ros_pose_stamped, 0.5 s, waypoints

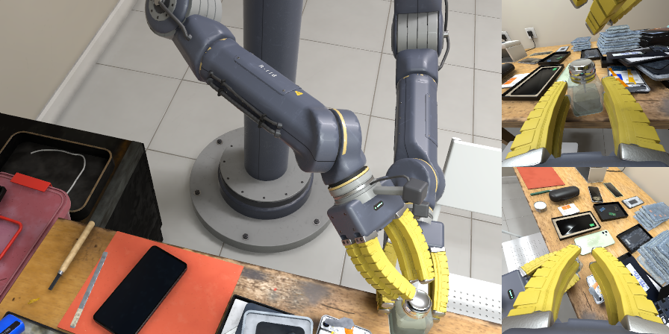R 812 218 146, 62 55 -57, 71 -70 10, 17. L 799 244 39, 99 -13 -10, -13 -99 0, 56. Camera 1163 11 843, -62 -3 -79, -6 100 1
right_pose: {position: {x: 0.8125, y: 0.2176, z: 0.1457}, orientation: {x: -0.806, y: -0.364, z: -0.445, w: 0.138}}
right_gripper: {position: 0.0172}
left_pose: {position: {x: 0.7994, y: 0.2436, z: 0.0387}, orientation: {x: 0.741, y: -0.048, z: 0.669, w: 0.042}}
left_gripper: {position: 0.0562}

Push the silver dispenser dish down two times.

right_pose: {position: {x: 0.8213, y: 0.2229, z: 0.1397}, orientation: {x: -0.805, y: -0.341, z: -0.469, w: 0.127}}
right_gripper: {position: 0.0160}
left_pose: {position: {x: 0.7993, y: 0.2438, z: 0.0387}, orientation: {x: 0.741, y: -0.049, z: 0.669, w: 0.044}}
left_gripper: {position: 0.0446}
